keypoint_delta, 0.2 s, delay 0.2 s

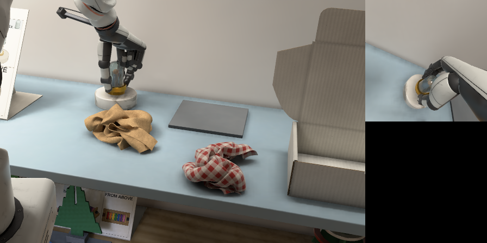R -167 465 1274, -2 100 0, 44 1 90, 52, tips 22 31 177, 34 104 178, 9 104 178, -15 61 79, -31 59 72. Camera 531, 3 41 91, 100 -6 0

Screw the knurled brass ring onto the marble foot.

R499501500488501530519500467t501512498i499491498m500493499r500500500l501500500
